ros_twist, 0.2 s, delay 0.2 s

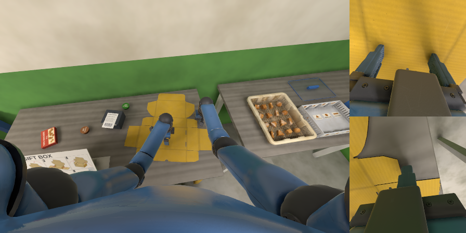R 594 -145 805, 0 0 -100, 1 -100 0, 0. L 477 76 795, 0 0 -100, -100 1 0, 94. Base. Camera 97 5 1668, 53 3 -85, 6 -100 0

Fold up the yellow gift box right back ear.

right_twist: {linear: {x: -0.001, y: 0.024, z: -0.042}, angular: {x: 0.00, y: 0.00, z: 0.00}}
right_gripper: {position: 0.000}
left_twist: {linear: {x: 0.000, y: 0.000, z: 0.000}, angular: {x: 0.00, y: 0.00, z: 0.00}}
left_gripper: {position: 0.094}
cmd_vel: {linear: {x: 0.000, y: 0.000}, angular: {z: 0.00}}
